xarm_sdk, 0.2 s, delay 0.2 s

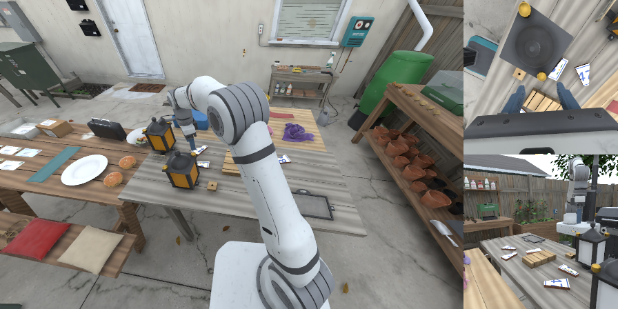R 536 388 267, 0 0 -100, 85 53 0, 60. Base. Camera 4 156 760, 69 5 -72, 7 -100 0
arm.set_servo_cartesian([536.4, 387.5, 267.4, -179.9, 0.1, 121.7])
arm.set_gripper_position(461)
base.move(0.0, 0.0, 0.0)

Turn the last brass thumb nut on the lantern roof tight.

arm.set_servo_cartesian([492.9, 351.8, 327.9, -179.7, 0.2, 121.7])
arm.set_gripper_position(462)
base.move(0.1, 0.0, 0.0)
